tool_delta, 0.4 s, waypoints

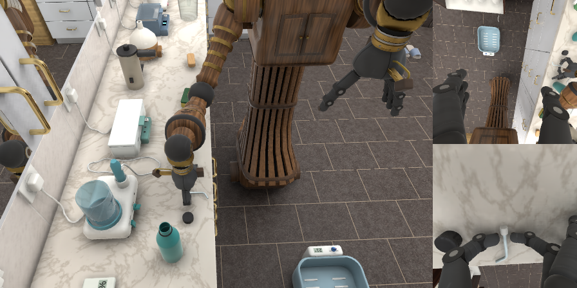R -93 839 506, 4 100 0, -4 0 100, 16, tips 0 -18 128, 23 103 129, 0 16 130, -23 102 129. L 310 434 488, 0 100 0, -100 0 -4, 126, tips 0 76 145, 23 -74 147, 0 -74 147, -23 -74 147. Camera 1699, 0 76 65, 100 0 0

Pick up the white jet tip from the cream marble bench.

R500500502500500500490t500505500i500500500m500493500r500501499 L500500500
